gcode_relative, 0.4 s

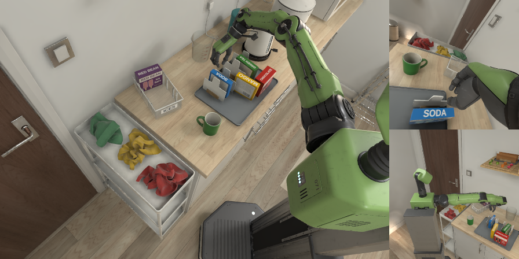R 303 -663 212, -4 7 -100, 87 49 0, 15, tips 15 32 124, 23 62 125, 6 62 125, -10 40 66. Base. Camera 449 226 1049, -5 -52 -85, -99 -7 10

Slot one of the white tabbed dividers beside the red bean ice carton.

G91 G1 X2.9 Y20.3 Z6.0 A-3.3 B-2.1 C20.6 S15.2
